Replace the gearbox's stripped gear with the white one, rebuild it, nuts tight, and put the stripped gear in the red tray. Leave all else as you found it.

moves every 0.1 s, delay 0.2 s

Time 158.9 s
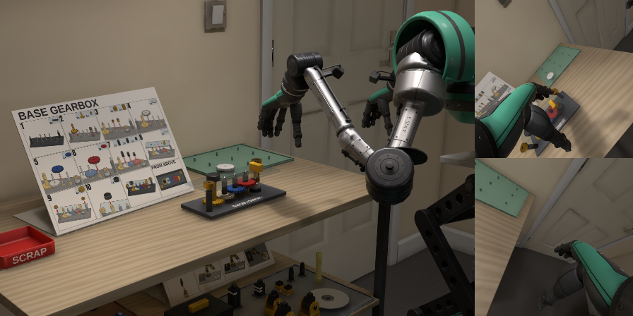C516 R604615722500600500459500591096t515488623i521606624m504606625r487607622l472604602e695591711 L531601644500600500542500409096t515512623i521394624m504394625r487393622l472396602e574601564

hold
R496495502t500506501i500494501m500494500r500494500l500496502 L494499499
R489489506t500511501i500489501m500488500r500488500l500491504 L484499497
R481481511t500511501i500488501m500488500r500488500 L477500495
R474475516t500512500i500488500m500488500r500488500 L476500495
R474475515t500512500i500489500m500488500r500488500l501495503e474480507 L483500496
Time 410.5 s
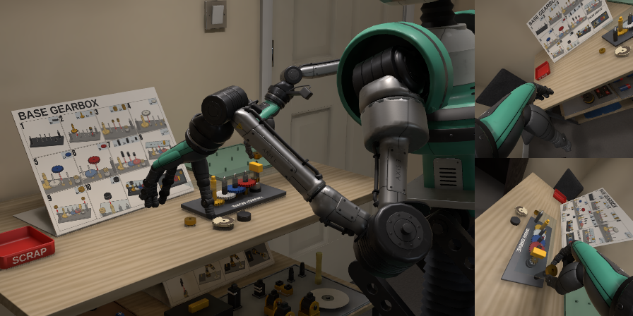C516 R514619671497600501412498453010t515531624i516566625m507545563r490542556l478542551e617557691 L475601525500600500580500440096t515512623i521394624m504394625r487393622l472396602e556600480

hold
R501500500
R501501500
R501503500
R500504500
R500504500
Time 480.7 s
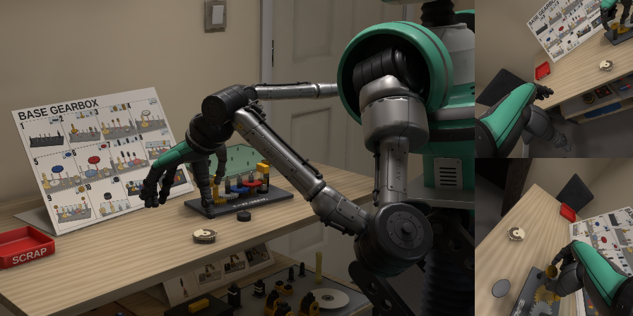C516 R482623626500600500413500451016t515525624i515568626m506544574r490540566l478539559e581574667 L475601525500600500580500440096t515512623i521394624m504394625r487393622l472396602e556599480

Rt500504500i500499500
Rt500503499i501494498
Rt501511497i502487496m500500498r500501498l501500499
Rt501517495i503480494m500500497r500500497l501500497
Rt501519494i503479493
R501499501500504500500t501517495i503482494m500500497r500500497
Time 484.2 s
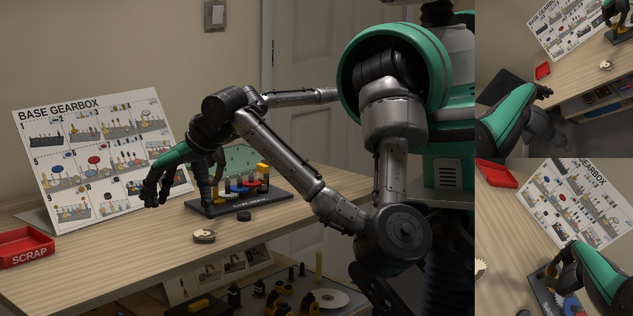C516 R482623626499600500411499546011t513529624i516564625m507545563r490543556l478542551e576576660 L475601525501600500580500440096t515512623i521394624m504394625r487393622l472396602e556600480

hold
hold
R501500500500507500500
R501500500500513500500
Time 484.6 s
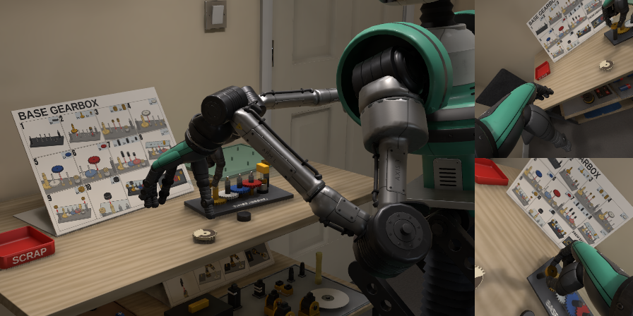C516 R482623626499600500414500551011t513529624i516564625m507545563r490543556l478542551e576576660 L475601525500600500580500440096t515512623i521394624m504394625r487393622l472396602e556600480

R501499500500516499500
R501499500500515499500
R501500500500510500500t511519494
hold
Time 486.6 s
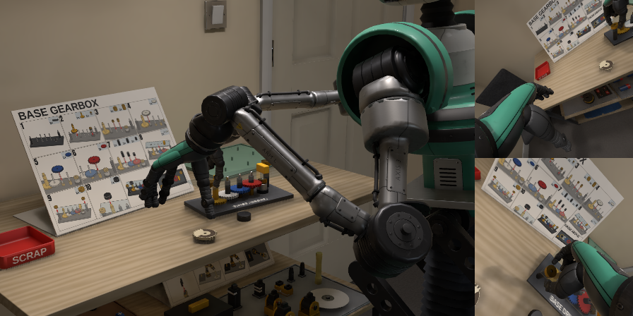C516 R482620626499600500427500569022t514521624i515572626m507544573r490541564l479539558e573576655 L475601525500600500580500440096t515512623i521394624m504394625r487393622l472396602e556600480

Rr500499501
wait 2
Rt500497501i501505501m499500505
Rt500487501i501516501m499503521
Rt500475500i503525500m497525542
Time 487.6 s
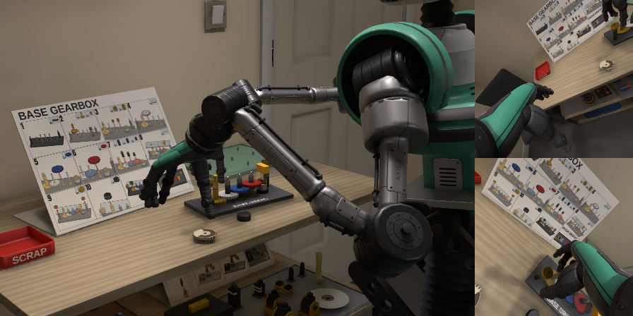C516 R482618626499600500427500569078t515495625i519600626m504576623r490540566l479539560e573575655 L475601525500600500580500440096t515512623i521394624m504394625r487393622l472396602e556600480

hold
R501499500t500502501i501498501m500497500
R503494499500497500500t500508502i500491501m500489500
R505490499500493500500t500511502i500489501e503494509
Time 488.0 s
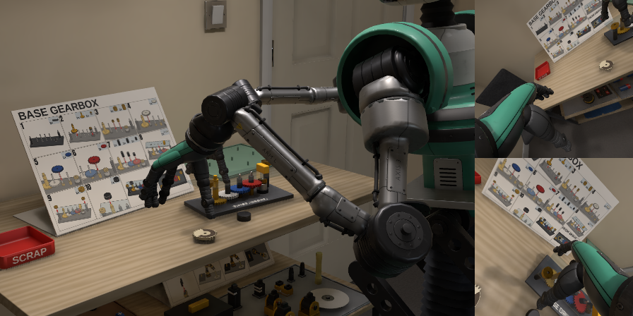C516 R482618626499600500427500569096t515488623i524605624m506606626r490540566l479539560e573575655 L475601525500600500580500440096t515512623i521394624m504394625r487393622l472396602e556600480

R506491498500487500500t500513501i500489500m500489500
R507495497500483500500i500490500m500489500
R509498496500480500500t500505499i500490500m500489500
R509499497500480500500t500504499i500490500m500488500
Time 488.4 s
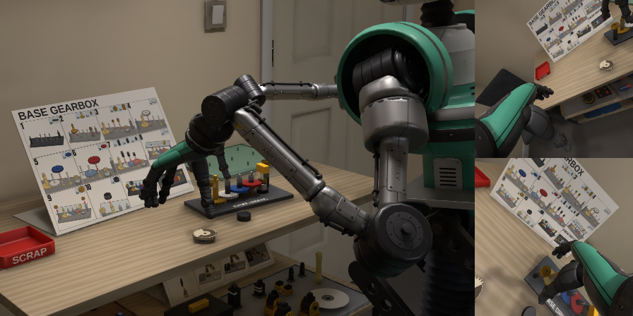C516 R484615625500600500419500559076t515501626i524592626m506592626r490540566l479539560e575574660 L475601525500600500580500440096t515512623i521394624m504394625r487393622l472396602e556600480

R510500497500480500500t500508499i500490499m500495499
R510499497500480500500t500509500i500496500m500495500
R510499497500480500500t500509500i500496500m500497500
R510499497499480499500t500501500i500497500m500496500e512496514
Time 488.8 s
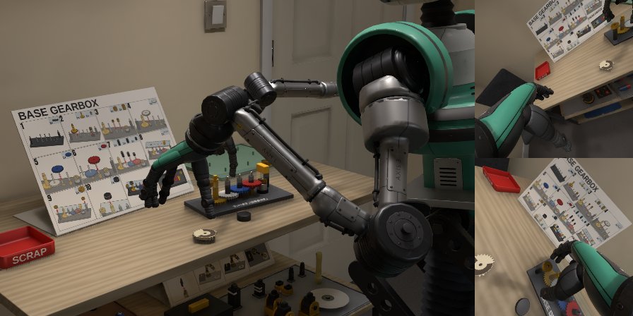C516 R488615623500600500405499530055t515510625i524579625m506580625r490540566l479539560e581574666 L475601525500600500580500440096t515512623i521394624m504394625r487393622l472396602e556600480

R510500497499480499500t501507499i500493499m500494498r500501498l500500498
R509499497500480500500t500502500i500499500m501500500r500500501l501500500
R509499497500481500500t500506500i500499500m500498500r499500500
R509499497500480500500t499500500i500503500m500503501r500500501l500500501
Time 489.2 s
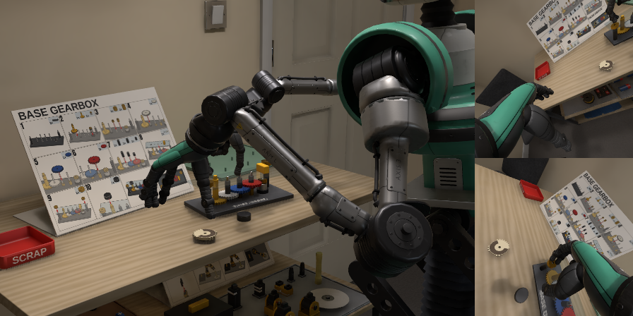C516 R492615622500600500400500505045t515515624i524574625m506575624r490540565l479539559e586573671 L475601525500600500580500440096t515512623i521394624m504394625r487393622l472396602e556600480

R509500497499480500500i500502500
R509501497499480500500t500499500m500502500
R508502497500480500500
R508502497500480500500
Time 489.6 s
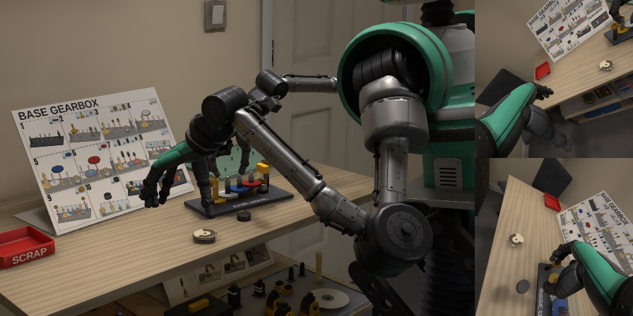C516 R495615621500600500403500477046t515516624i524577625m506577625r490540566l478539560e589573674 L475601525500600500580500440096t515512623i521394624m504394625r487393622l472396602e556600480

R507502497500480500500
R507503498500481500500
R506503499500481500500
R506505498500481499500
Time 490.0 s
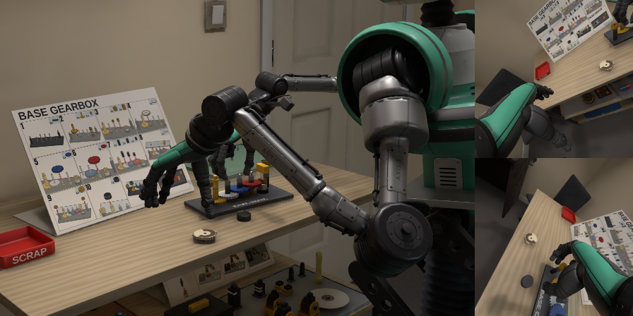C516 R498616619500600501413500450046t515516624i524577625m506577625r490540566l478539560e591573675 L475601525500600500580500440096t515512623i521394624m504394625r487393622l472396602e556600480

R508511497500485499500e501501500
R510518496499490500500
R509528498500495500500
R505535498
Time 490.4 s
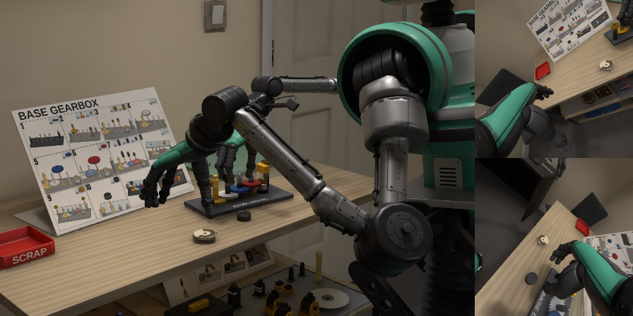C516 R501619618500600501427501431046t515516624i524577625m506577625r490540566l478539560e591574675 L475601525500600500580500440096t515512623i521394624m504394625r487393622l472396602e556600480

R502535499500500500500
R501530499
R501517500
R500506500
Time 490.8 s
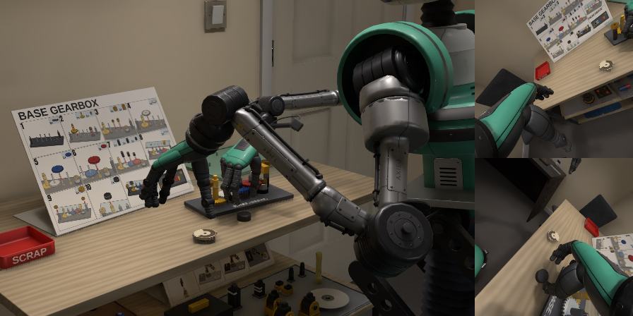C516 R503633618501600500429501429046t515516624i524577625m506577625r490540566l478539560e593580673 L475601525500600500580500440096t515512623i521394624m504394625r487393622l472396602e556600480

hold
hold
R500505502
R500511503
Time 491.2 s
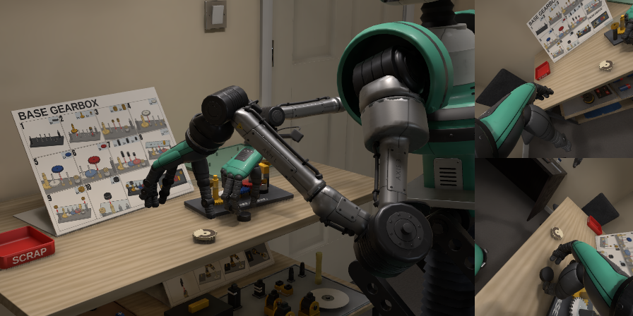C516 R503636618500600500429501429046t515516624i524577625m506577625r490540566l478539560e593581673 L475601525500600500580500440096t515512623i521394624m504394625r487393622l472396602e556600480

R500514502499501500500
R500512501
R500507501
hold
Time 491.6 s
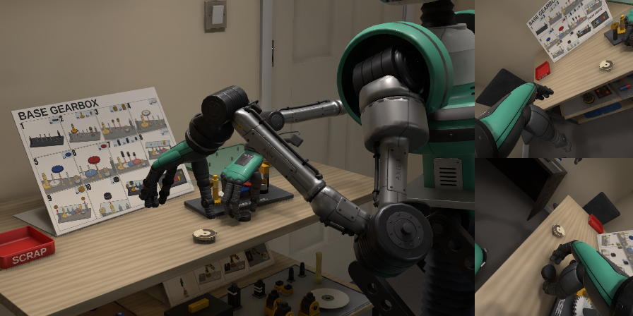C516 R503641619500600500429500430046t515516624i524577625m506577625r490540566l478539560e594583672 L475601525500600500580500440096t515512623i521394624m504394625r487393622l472396602e556600480

hold
Rt500506500i500495500m500495500
hold
Ri500495500m500495500
Rt500505500i500495500m500495500
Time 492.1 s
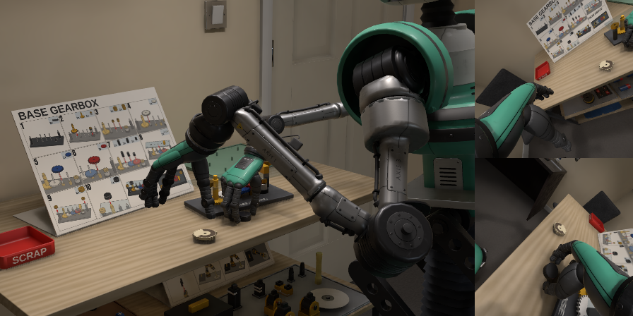C516 R503641619500600500429500430042t515518625i524575625m506575625r490540566l478539560e594583672 L475601525500600500580500440096t515512623i521394624m504394625r487393622l472396602e556600480

Rt500505500i500495500m500495500
Rt500505500i500495500m500495500
Rt500506500i500495500m500495500
Rt500501500i500499500m500495500
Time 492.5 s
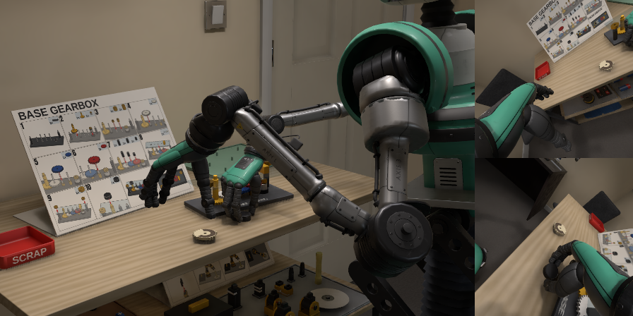C516 R503641619500600500429500430031t515523625i524568625m506568625r490540566l478539560e594583672 L475601525500600500580500440096t515512623i521394624m504394625r487393622l472396602e556600480

Rt500503499i500499500m500499500
Rt501519495i499492498m500494497r500500499l500500499
R500501500t503533488i498485495m500487494r500500497l501500497
Rt504536486i498483494m499485493
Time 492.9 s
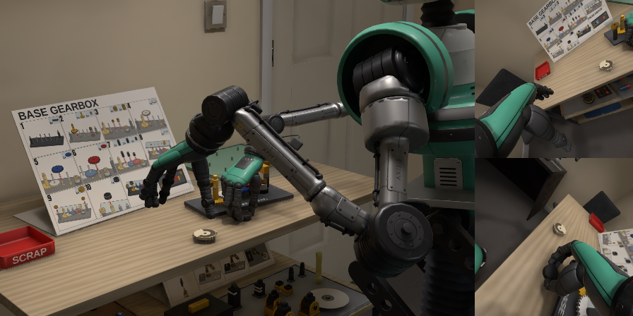C516 R503641619500600500429500430029t515522625i524567626m506566626r490540566l478539560e594583672 L475601525500600500580500440096t515512623i521394624m504394625r487393622l472396602e556600480

R500493499t503532488m499486494r500500497
R500481499t503529490i498484495r500500497l501500498
R499465500t503528490m500487495l501500498e497484508
R500453501i497485495r500500497l500500498e496478510
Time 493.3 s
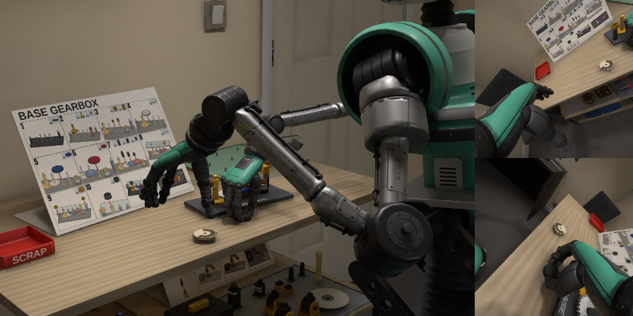C516 R503638618500600500429500430025t515526624i524567625m506566625r490540562l479539556e594582673 L475601525500600500580500440096t515512623i521394624m504394625r487393622l472396602e556600480

R498448504t504531489i497484495m500486494r500500497l500500498
R494451507500502500500l500500498
R491462510500506500500t504534486i497482493m499484493r500501497l500501498
R489476511500513500500t503529490i498484495m499487495l500501498
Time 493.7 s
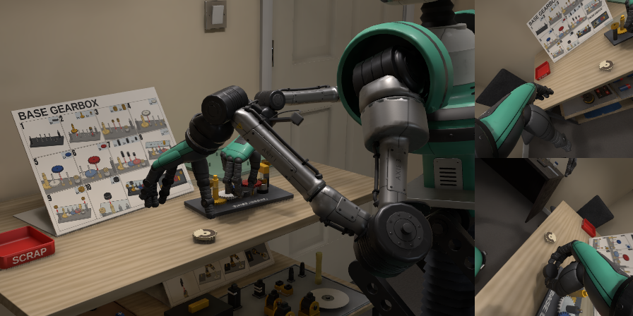C516 R503621620500600500429500430025t515526624i524567625m506566625r490540559l479539554e592573676 L475601525500600500580500440096t515512623i521394624m504394625r487393622l472396602e556600480

R488488513500517499500
R488494514500519499500r499501499l500501499
R486496515500519500500l500501499
R485498517500519500500
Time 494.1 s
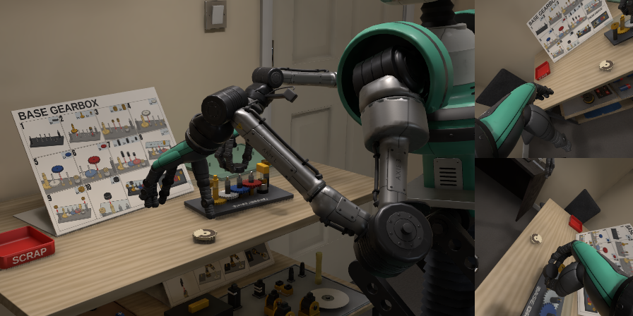C516 R498612624500600500417500445025t515526624i524567625m506566625r491541557l479540552e591570677 L475601525500600500580500440096t515512623i521394624m504394625r487393622l472396602e556600480

R484499517500519500500r500502499
R484500517501520500500e495495499
R485501516501519500500t504533488i497483494m500485494
R487503515501518500500t504531488m500486494
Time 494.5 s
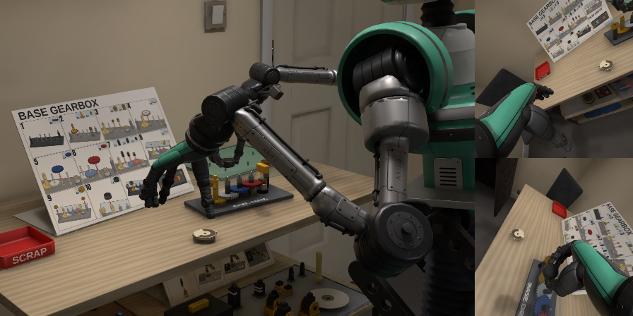C516 R492611631501600499405500469025t515526624i524567625m506566625r490542556l478541551e590569676 L475601525500600500580500440096t515512623i521394624m504394625r487393622l472396602e556600480

R490509512500513501500t503529490i498484495m500487495
R494518506500507501500
R498519503
hold
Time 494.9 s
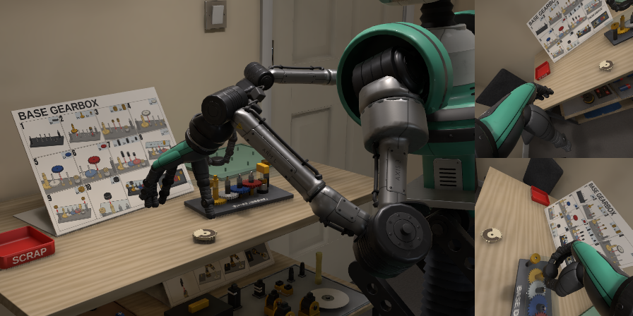C516 R487615637500600499400500492025t515526624i524566625m507566625r490543556l478541551e588570675 L475601525500600500580500440096t515512623i521394624m504394625r487393622l472396602e555600480

hold
hold
R500500500
R500501501
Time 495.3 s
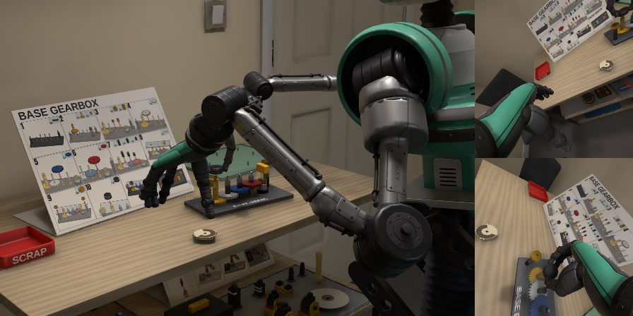C516 R487618638500600500400500492025t515526624i525566625m507566625r490543556l478541551e588571675 L475601525500600500580500440096t515512623i521394624m504394625r487393622l472396602e555600480

R499503502
R499504502
hold
R500500500501499500500
hold
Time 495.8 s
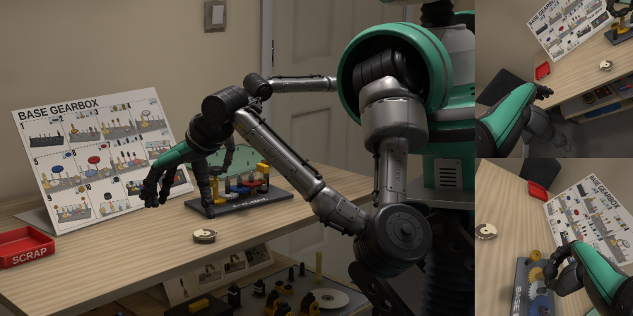C516 R486619638500600500400500492025t515526624i525566625m507566625r490543556l478541551e588572674 L475601525500600500580500440096t515512623i521394624m504394625r487393622l472396602e555600480

R500499500500500500500
Rt504529490
R499500501
R499501501
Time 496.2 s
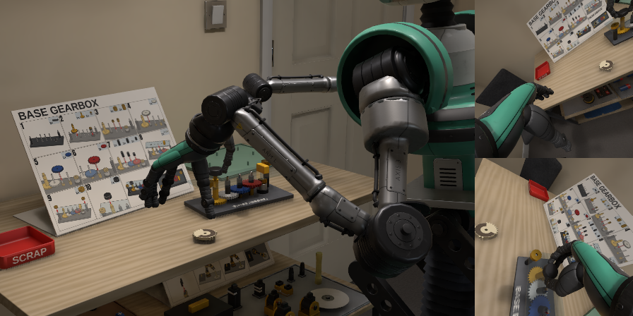C516 R486619638500600500400500491025t515526624i525566625m507566625r490543556l478541551e588572674 L475601525500600500580500440096t515512623i521394624m504394625r487393622l472396602e555600480

R500502500
R500503499
R500503500
R500503500
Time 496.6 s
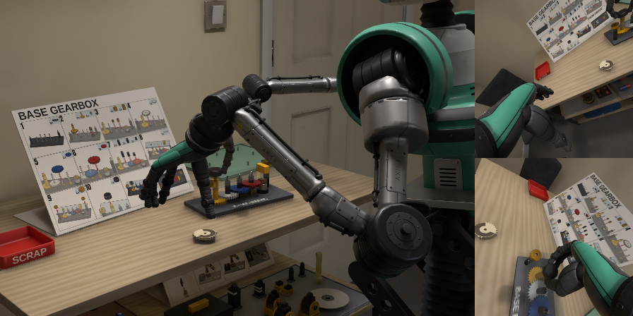C516 R486620638500600500400500492025t515526624i525566625m507566625r490543556l478541551e588572674 L475601525500600500580500440096t515512623i521394624m504394625r487393622l472396602e555600480

R501503500
R500503500
R500501500
hold
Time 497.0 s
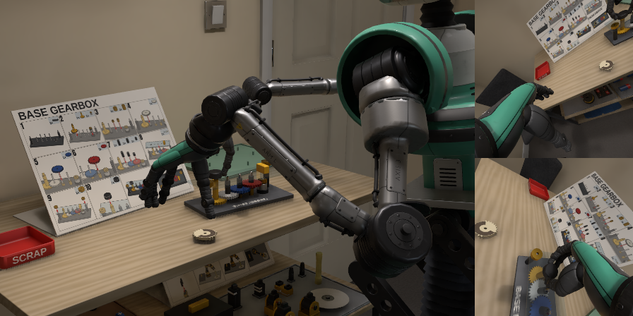C516 R486621638500600500400500492025t515526624i525566625m507566625r490543556l478541551e588573674 L475601525500600500580500440096t515512623i521394624m504394625r487393622l472396602e555600480

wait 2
R500501500
R500503500
R500505500
R501505500
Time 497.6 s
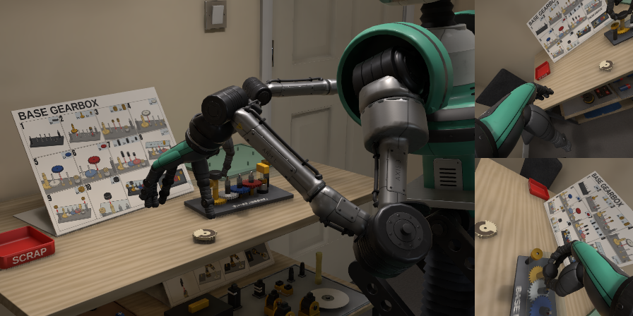C516 R486621638500600500400500491025t515526624i525566625m507566625r490543556l478541551e588573674 L475601525500600500580500440096t515512623i521394624m504394625r487393622l472396602e555600480

R501507500t505531489i497483494m499486494
R500509500500500499500t505534486i496481493m499484493
R500510500t506538483i496479492m499483492
R501512500t506540482m499482492
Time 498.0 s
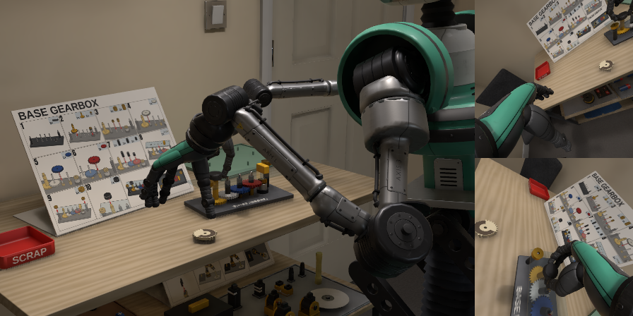C516 R486622638499600500400499491025t516526624i524566625m507565624r490543556l478541551e588573674 L476601525500600500580500440096t515512623i521394624m504394625r487393622l472396602e555600480

R501514501
R501516501t504541482i498480493m499483493
R501517501
R501518500
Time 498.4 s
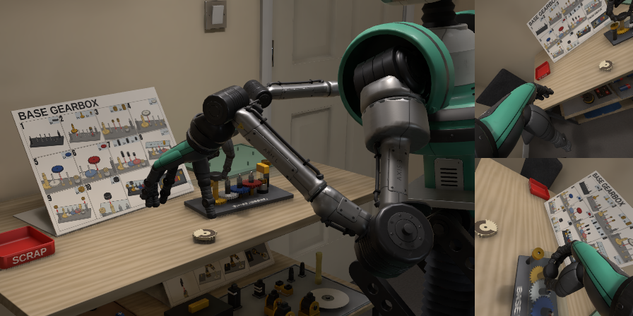C516 R486623638499600500400499491025t516525624i523566625m507565624r490543556l478541551e588574673 L476601525500600500580500440096t515512623i521394624m504394625r487393622l472396602e556600480

R499500501500500499500
R500500501
R499502500
hold
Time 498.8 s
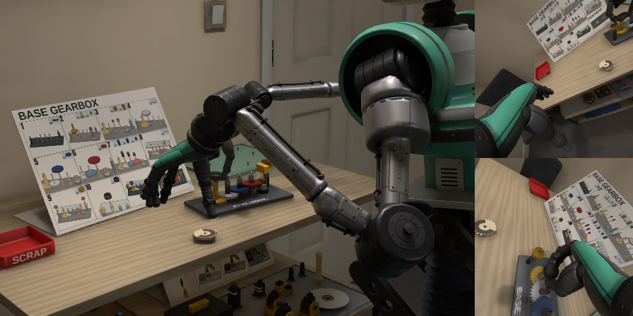C516 R486623638500600500400500491025t514525624i525565625m507565624r490543556l478541551e588574673 L475601525501600500580500440096t515512623i521394624m504394625r487393622l472396602e556600480

hold
R500502500
R501502500
R501500500500500499500
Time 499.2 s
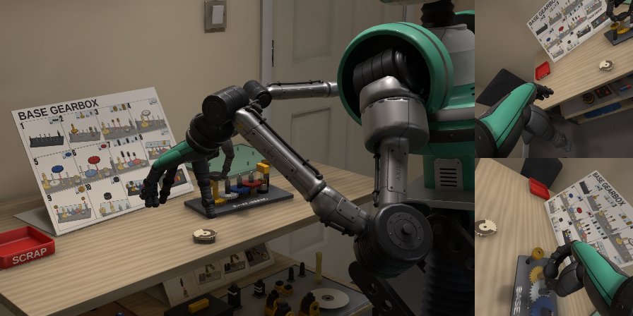C516 R486623638499600500400499491025t514526624i525565625m508565624r490543556l478541551e588574673 L475601525500600500580500440096t515512623i521394624m504394625r487393622l472396602e555600480

R501497500
R501495500
R501494500t505533487i497485495m498486494
Rt505529489i497487496m498488495
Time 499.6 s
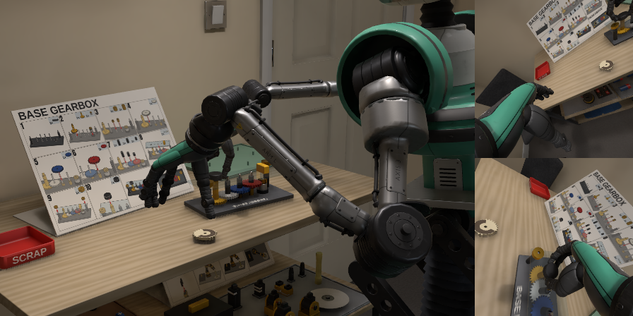C516 R486622638500600500400500491025t514526624i525566625m508565624r490543556l478541551e588573674 L475601525500600500580500440096t515512623i521394624m504394625r487393622l472396602e555600480

R500497500t505531488i497485495m498487494
Rt506535486i497483495m499485494
Rt506539483i497481493m499483492
Rt506541482i497480493
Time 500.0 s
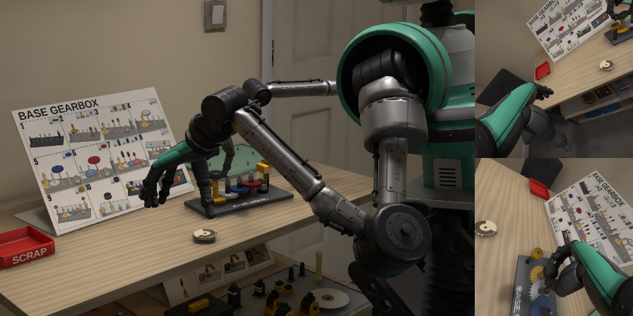C516 R486622638500600500400500491025t515525624i524566625m506565624r490543556l478541551e588573674 L475601525500600500580500440096t515512623i521394624m504394625r487393622l472396602e555600480

Lr500503501
Rt505540482 Li501500500m501500500r500525500l501510505
Li502500500m502500500r501555484l504540505
Lr502560458l507562484
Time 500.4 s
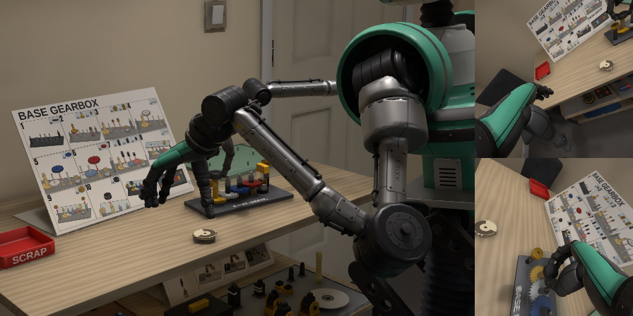C516 R486622638500600500400500491025t515526624i524566625m505564624r490543556l478541551e588573674 L475601525500600500580500440096t515512623i521394624m504394625r487400623l472397603e555600480

Li502500500r502539446l506553457
Ll503526456
Ll500503472
Lr501500495l500500493
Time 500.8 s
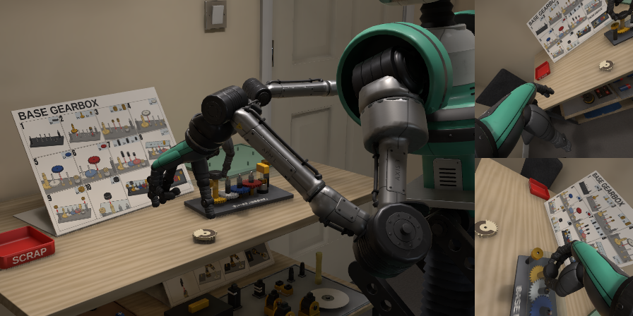C516 R486622638500600500400500491025t514526624i524566625m505564624r490543556l478541551e588573674 L475601525500600500580500440096t515512623i524395624m506394625r490460571l479462570e555600480

L501500502t500497501i500506501m500503500l501499496
R500502499 L501498510500501500500t500491501i500512501m500509500r500500499
R501505499t503529489i498485495m501488495 L502499520t500489501i500514501m500512500
R501505500t501509498i499496499m500496499 L503508533500502500500t500488500i500512500m500512500l500500499
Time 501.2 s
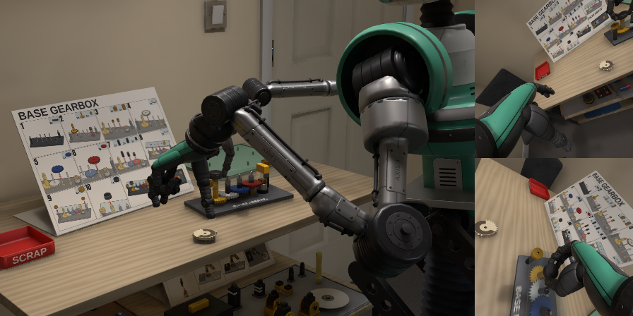C516 R486622638500600500400500491025t514526624i524566625m505565624r490543556l478541551e588573674 L475601527500600500580500440095t515509624i524401625m506397625r490460566l479461561e555600480

Rt500499500i500501500m500501500 L504518544500503500500t500489500i500504500m500512500
Rt500499500m499501500 L504522549500503500500t500495500i500504500m500505500
Rt500499500i500502500m500502500 L504523550500503500500t500495500i500503500m500505500
Rt500499500i500502500m500502500 L505523550500503500500t500493500m500502500
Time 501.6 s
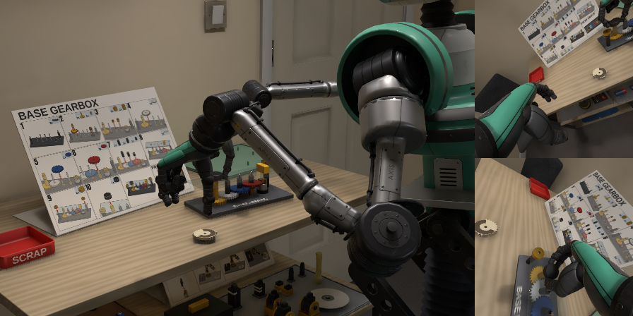C516 R486623638500600500400500491029t514523624i524568625m505566624r490543556l478541551e588574673 L477607543501600500578499437069t515495624i524411626m506412625r490460566l479461560e551599481

Rt500494500i500506500m500507500r500499502l500499501 L505523549500503501500t501481499i499508500m500508499r500500498l500500498
Rt501491500i500510500m500511501r500498504l500499503 L504523549501503501500t500495500i500502500m500503500r501500500l500500499
R500497500i500507500m501508501r500497505 L504523549501503500500t500504500i500499500m501500500r500500501l501500500
R500486500t501496500r500499506l501499505 L504523549501503500500
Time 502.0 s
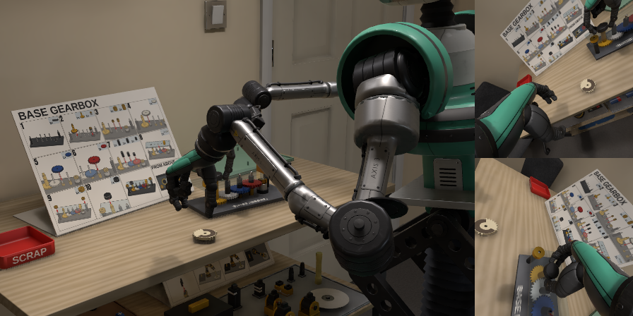C516 R486623638500600500400500491040t514519624i524574625m505573624r490542558l478541552e588574673 L479616563500600499575499434050t516482624i523418626m506417625r490460565l478461559e543600484

R502474500500501500500t500501500m501501500 L504523549501503501500m500498500l500500501e482513527
R511468501500503500500r500500504l500500503 L504524546501503501500e488515529
R523469502500505500500l500500502 L504525539500503500500
R537473504500507500500r500500502l500500502 L503526523
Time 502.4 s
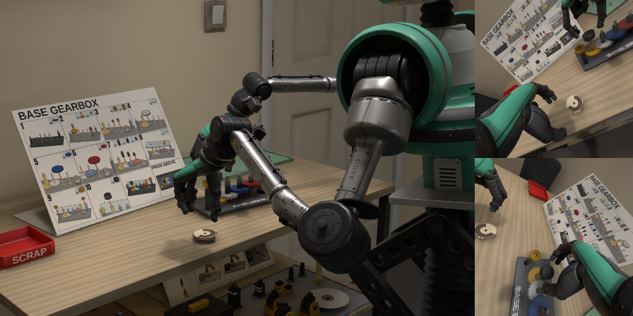C516 R489613638500600500400500494046t515516624i524577625m506577625r490541564l478540557e589571675 L481627585500600500571499430062t515492624i524415626m506415625r490460566l478461560e535604494

R548479505500509499500e533492522 L501524509
R553481505500511499500r500500501e536492521 L501515501501500501500
R553481505500511499500e536492518
R553482504500511499500l501499501e536493516 L500500500
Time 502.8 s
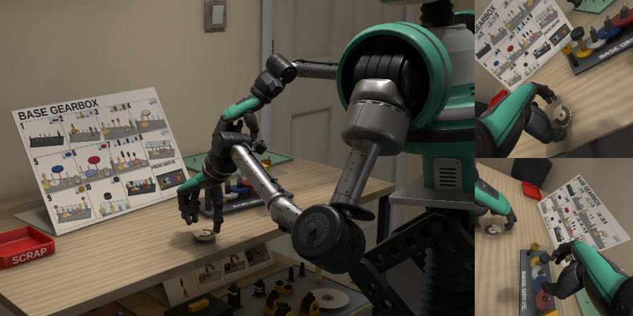C516 R508604640500600500400499507046t515516624i524577625m506577625r490541566l478540559e602568684 L481635589500600500571500429062t515492624i524415626m506414625r490460566l478461560e535607498

R550483504500511499500e534492513
R542486504500509499500
R530490503499506499500
R516496501499503498500
